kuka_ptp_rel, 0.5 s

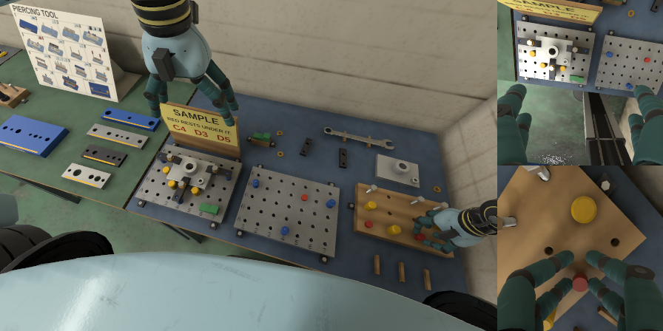R joints 67 101 -103 117 -108 55 -13, 300 -471 52, 4 -6 -100, -82 -57 0, 11, tips 19 -14 131, 19 14 131, -19 16 132, -19 -17 133. L joints 115 48 -87 119 116 -100 164, 363 141 376, 0 0 -100, 0 -100 0, 112, tips 19 66 131, 19 -66 131, -19 -66 131, -19 66 131. Torso joints 813. Base. Camera 118 8 635, 48 7 -87, 15 -99 0

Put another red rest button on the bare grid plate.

R: PTP_REL {A1 1.16, A2 -3.89, A3 6.50, A4 11.22, A5 -1.92, A6 10.77, A7 13.88}
R: GRIP(11.6)
R: SET_middle({middle_x 0.0, middle_y -1.0, middle_z -2.0})
R: SET_ring({ring_x 0.0, ring_y 3.2, ring_z -2.3})
L: PTP_REL {A1 -0.08, A2 -0.15, A3 -0.08, A4 -0.25, A5 -0.09, A6 0.01, A7 -0.12}
